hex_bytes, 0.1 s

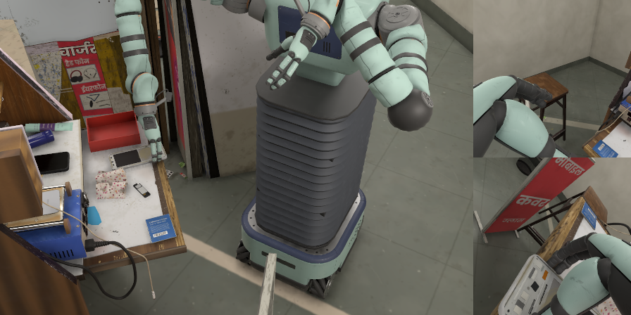R -249 1021 1159, -6 100 -2, 28 0 -96, 68, tips 9 -10 103, 18 70 105, 3 72 105. L 68 621 973, -71 70 3, 2 -2 100, 81, tips 13 10 103, 18 -89 104, 3 -90 105. Camera 1034, -1 67 74, 100 1 0

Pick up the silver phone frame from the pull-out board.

82D7FB7FB80080080052A7D677C7E580D84880080082F8007FB7FD7FA800800800000800800800800800800800800800
